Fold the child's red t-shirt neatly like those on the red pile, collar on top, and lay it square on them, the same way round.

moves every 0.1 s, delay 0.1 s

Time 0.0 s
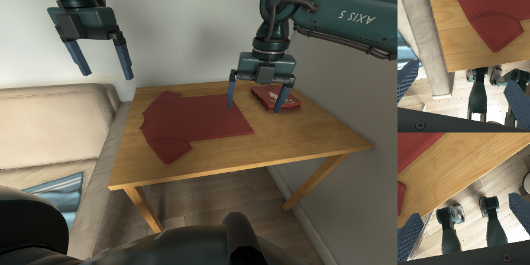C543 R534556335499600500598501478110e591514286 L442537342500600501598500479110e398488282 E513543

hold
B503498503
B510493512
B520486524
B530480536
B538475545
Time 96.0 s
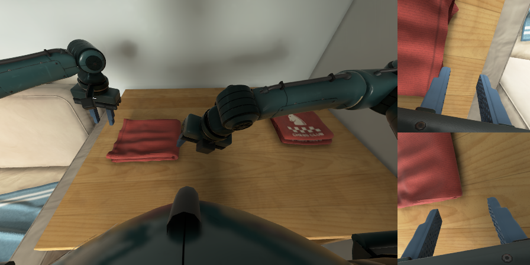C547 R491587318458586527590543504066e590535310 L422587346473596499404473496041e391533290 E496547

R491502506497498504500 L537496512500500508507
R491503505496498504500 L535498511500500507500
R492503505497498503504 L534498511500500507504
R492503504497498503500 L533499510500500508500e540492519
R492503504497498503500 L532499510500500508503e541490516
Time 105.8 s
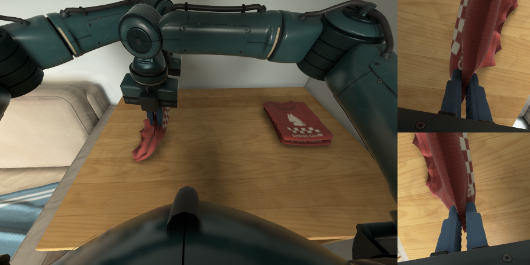C547 R470570324486599509599513504008e552520315 L468570358486599499401486496007e424522305 E496547

R500489500e500489500 L500489500e500489500
R500480500e500482500 L500480500e500481500
R500475500e500477500 L500475500e500477500
R500474500e500476500 L501473500e500476500
R500475500e500476500 L500475500e500477500
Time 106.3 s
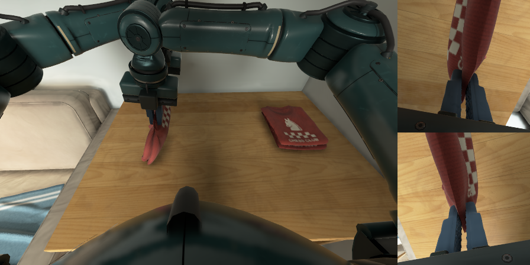C547 R470569324486599509599513504008e552519314 L468569358486599499401486496007e424522305 E496547

R500477500e500477500 L500477500e500477500
R500479500e500478500 L500479500e499478500
R500484500e501480500 L500484500e499480500
R500492499e501487500 L500492500e499488500
R500497500
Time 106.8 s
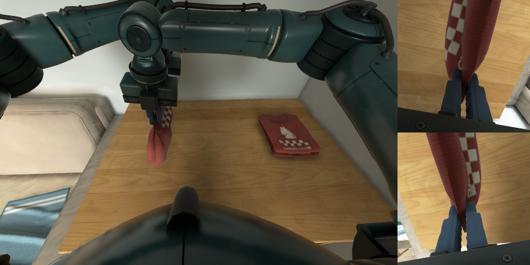C547 R470570324486599509599513504008e552520315 L468570358486599499401486496007e424522305 E496547

L500499500
R500497500 L500497500
R500496499e500497500 L500496500e500496500
R500496500e500495500 L500496500
R500497500 L500496500
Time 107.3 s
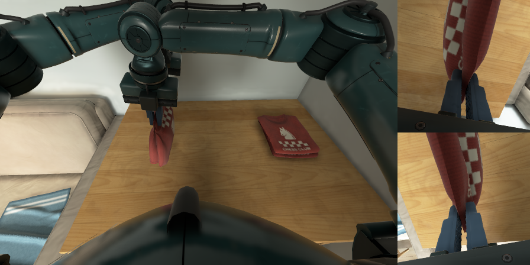C547 R470570324486599509599513504008e552519315 L468570358486599499401486496007e424522305 E496547

R500496500e500496500 L500496500e499497500
R500495500e500496500 L500495500e500495501
R500495500e501495500 L500495500
R500496500e501496500 L500495500
R500495500e501495500 L500495500
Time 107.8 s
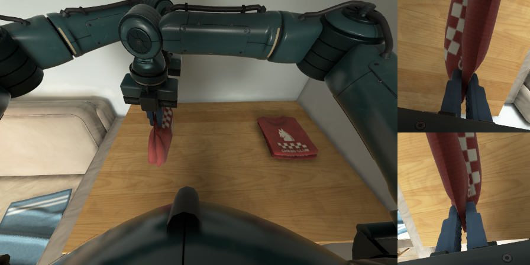C547 R470570324486599509599513504008e552520315 L468570358486599499401486496007e424522305 E496547

R500495500 L500496500
R500496500 L500497500
R500497500e500497500 L500497500e500497500
R500497500e501496500 L501496500
hold
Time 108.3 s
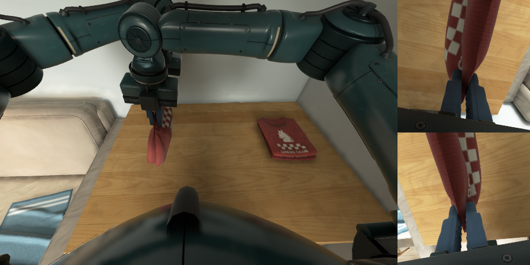C547 R470570324486599509599513504008e552520315 L468570358486599499401486496007e424522305 E496547

L500500500
hold
hold
hold
hold
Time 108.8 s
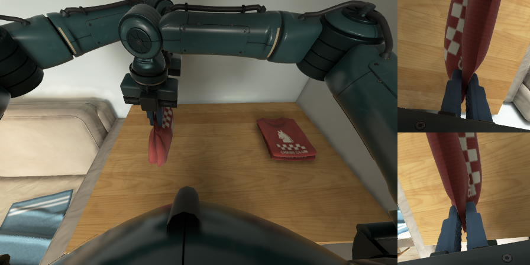C547 R470570324486599509599513504008e552520315 L468570358486599499401486496007e424522305 E496547

hold
hold
hold
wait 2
E499499
E496484
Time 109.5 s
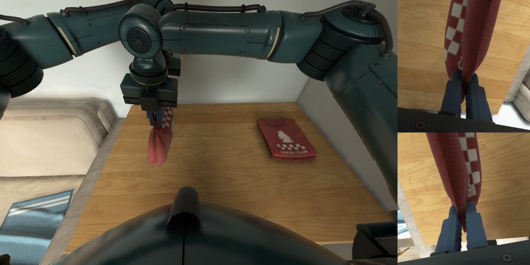C547 R470570324486599509599513504008e552520315 L468570358486599499401486496007e424522305 E496547

E490455
E483421
E477391
E473372
E472368
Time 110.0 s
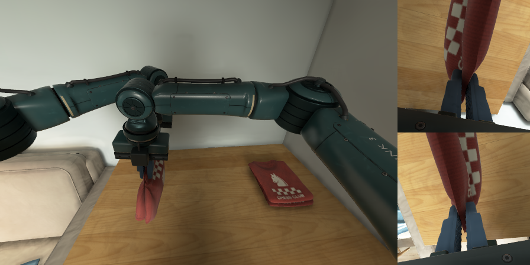C523 R462579318486599508598513513008e545529316 L457579352486599498402486487007e418531295 E491523

E474379
E480405
E488441
hold
hold
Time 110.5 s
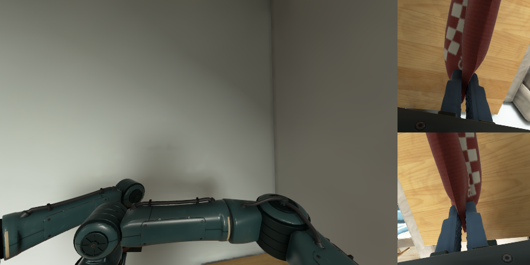C496 R453590315485599507597513522008e536539321 L445590349487599497404486478007e411542288 E485496

hold
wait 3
E500501
E502515
E507543
E513577
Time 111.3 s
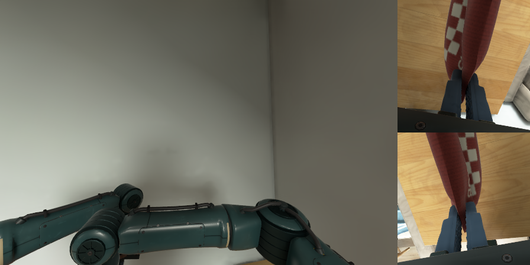C499 R453589315485599507597513521008e537538321 L446589349487599497403486478007e412541289 E486498

E519608
E523627
E524632
E521620
E516594
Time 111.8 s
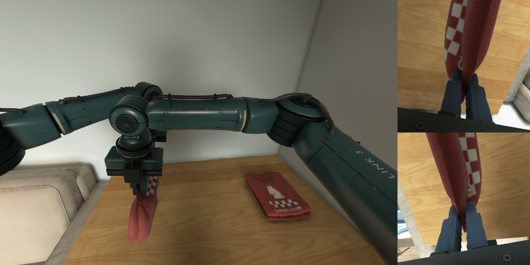C535 R463575320486599508598513511008e546524316 L459574354486599498402486489007e419527298 E492535

E510557
hold
hold
hold
hold
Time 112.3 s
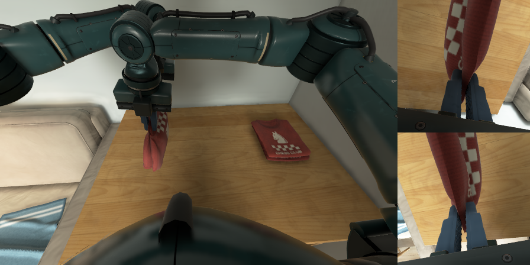C546 R466571323486599509599513508008e549520316 L464570357486599499401486492007e421522302 E494546

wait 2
R500499500
L500499500
Re500503499 Le501504499
Re500507498 Le502507499
Re500509498 Le503509499
Re500508498 Le503508499
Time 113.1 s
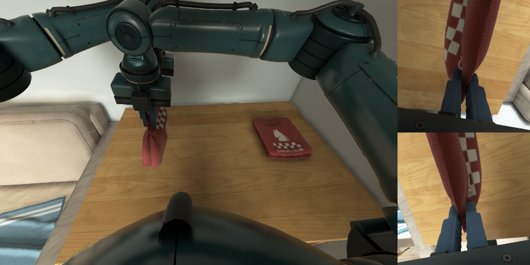C546 R466566323486599509599513508008e549518316 L464566357486599499401486492007e422520302 E494546

Re500507498 Le503508499
R500500500e500506498 L500500500e502506499
Re500504499 L500501500e501504499
hold
hold
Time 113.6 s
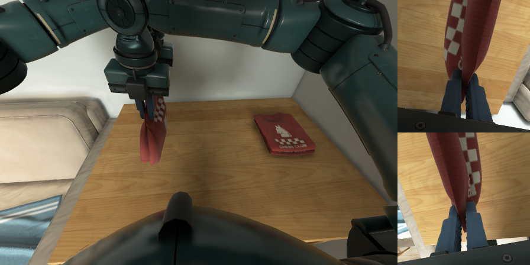C546 R466561323486599509599513508008e549515315 L464561357486599499401486492007e423518301 E494546

hold
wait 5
R504499501501497499500 L499499501501498499500
R507498502501494498500 L499498502501495497500
R509497503500492496500 L499497503500492496500
R509497504500492495500 L499497503500491496500
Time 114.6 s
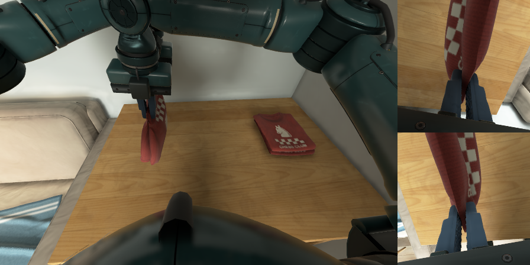C546 R468560323487599509598511514008e550515315 L463560358489599499401489487007e422518301 E494546

R509497505501491495500 L499497503500491495500
R510497505501490496500 L499497503501491495500
R511497506500490495500 L500498503501490495500
R512498507500490495500 L500498504501489495500
R512498508501489494500 L499497504501489495500
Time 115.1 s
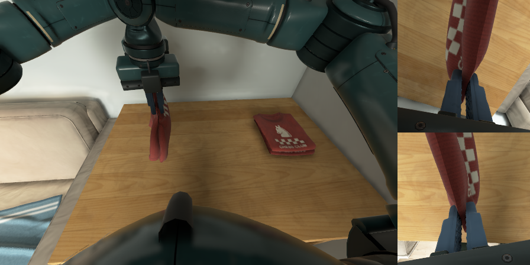C546 R474559326494600508595503531008e551515315 L463559359498600498405497470007e420519301 E494546

R512497509502489494500 L500497504501489495500
R513496510502489494500 L500497504502488494500
R514497512502488495500 L500497505502488494500
R513498512502487495500 L500497505502488495500
R513498513503487494500 L501497505503487495500
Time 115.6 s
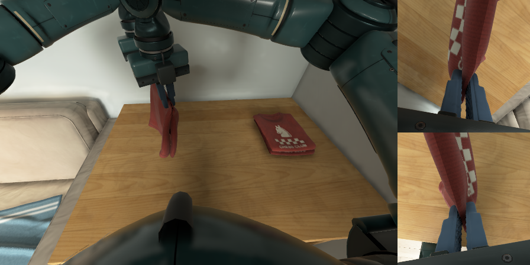C546 R481557332502599511586493550008e553514315 L463557362508600502414508450007e417520300 E494546

R514497514503487494500 L501497505503487494500
R514497515503487494500 L501497505503487494500e491498496
R514497516504487494500 L501497506504486495500
R514497516504487495500 L502497505504486495500
R513497517505486495500 L502497505504486495500
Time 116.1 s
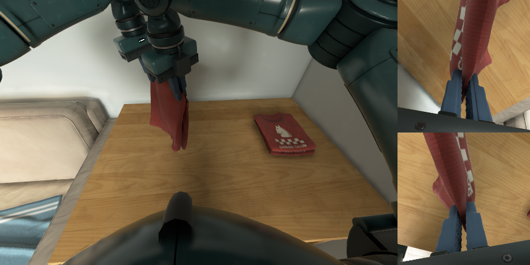C546 R488556340509598518570481569008e556513315 L464556364516598511430519431007e412520298 E494546

R513497518505486495500e509495498 L503498506505487495500
R513497518505486495500 L503498506505486495500
R514498519505486495500 L503498505505486495500
R513499520505486495500 L504498505505486496500
R513498521506486496500 L505498506506486496500
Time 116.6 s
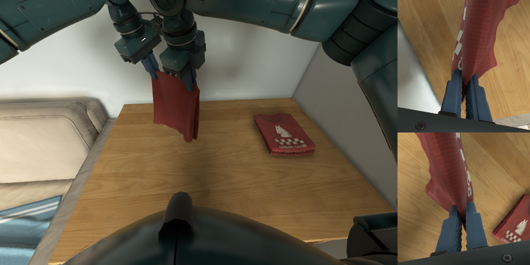C546 R495555350511595530548469582008e562512314 L465555367520595525452531418007e408521297 E494546

R513498521506487497500 L505498507506486496500
R512498522506486497500 L505498507506486497500
R512498524506486497500 L506498508506486497500e501495499
R512498524506487497500 L507498508506487497500e502494499
R511499525507487497500 L507498509506487498500
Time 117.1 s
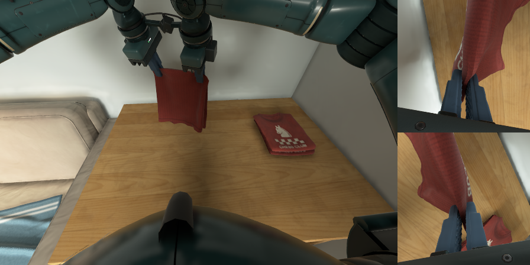C546 R502553362507590542524457587008e569514313 L468554371518590540476543413007e408519296 E494546

R510499525507487498500 L507498509507487498500
R510499525506487498500 L508499510507487498500
R510498526506487499500e513503498 L508499510506487499500
R509498526507487499500 L508498510506487499500
R509498526507487499500 L508499510506487500500
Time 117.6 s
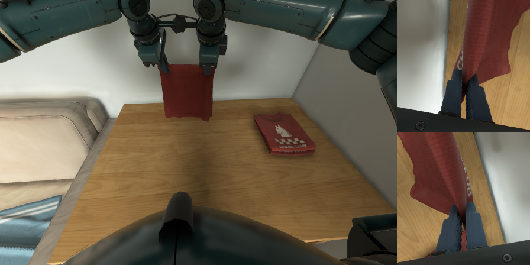C546 R507553376498585553501447585008e575516313 L473553376509584553498554416007e413517298 E494546

R508499525506488500500 L508499511506488500500
R508499525506488500500 L509499511506488500500
R508499525506489500500 L509499511506488500500
R507499524506489501500 L509499511506489501500
R506499523505490501500 L509499511505489501500
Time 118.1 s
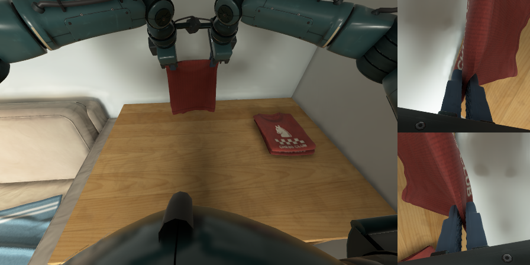C546 R511552389486578561483438576008e580521313 L477552382496578563516562424007e422516301 E494546

R506499523505490501500 L509499510505490501500
R505499522505490501500 L508499510505491501500
R505499520505491501500 L508499510505491501500
R505500519504492501500 L508500509504491501500
R504499517504493501500 L508500508504492501500
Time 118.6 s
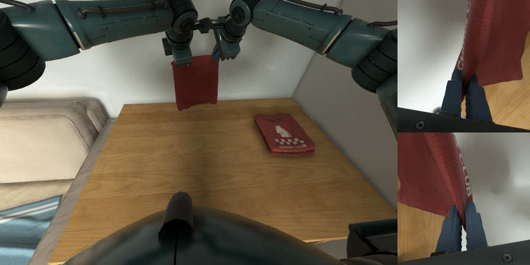C546 R514552401473573563472431567008e581526314 L482552388483572567528569433007e435516303 E494546

R502500510 L504500505
hold
R500499500501499500500 L499499500
Re502498499
hold
